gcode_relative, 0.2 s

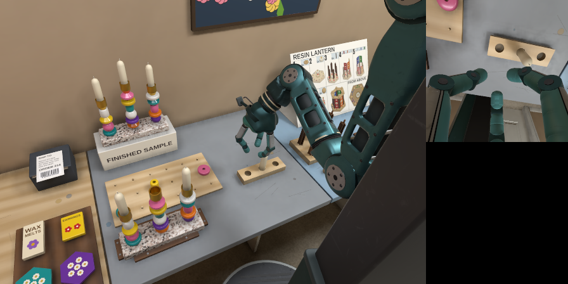R 298 128 158, 0 0 -100, 4 -100 0, 33, tips 0 -24 153, 21 12 152, -21 12 153. Base. Camera -283 315 730, 73 -7 -68, -7 -100 3

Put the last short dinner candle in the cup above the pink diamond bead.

G91 G1 X20.2 Y-27.3 Z-19.4 A0.1 B-0.1 C-1.9 S32.9
